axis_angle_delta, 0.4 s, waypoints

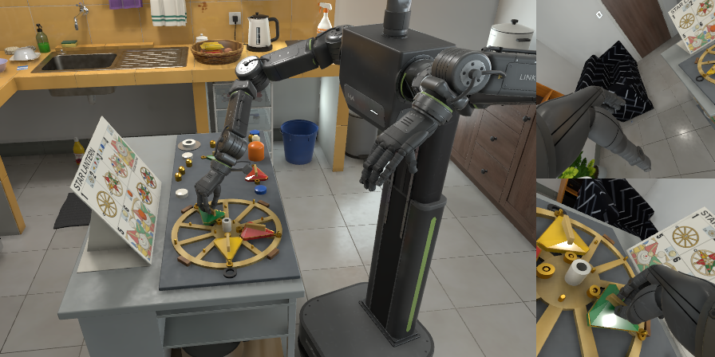R 553 -110 52, 7 2 -100, 92 38 7, 3, tips 13 29 104, 20 46 105, 5 45 106, -9 35 47, -19 35 43. L 358 432 426, 0 0 -100, -100 0 0, 81, tips 13 10 103, 18 -89 104, 3 -90 105, -11 -90 102, -24 -88 86. Base. Camera 810 972 830, -33 -79 -52, -92 38 0

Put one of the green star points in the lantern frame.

right position: 0.0 0.0 -0.2; gripper: 0.0; thumb: 0.0 0.3 -0.1; index: 0.0 -0.1 -0.1; middle: 0.0 -0.2 -0.1; ring: 0.0 0.0 0.0; little: 0.0 0.0 0.0
left rotation: 1.00 -0.07 -0.05 0.1; thumb: 0.0 0.0 0.0
base: 0.0 0.0 0.0
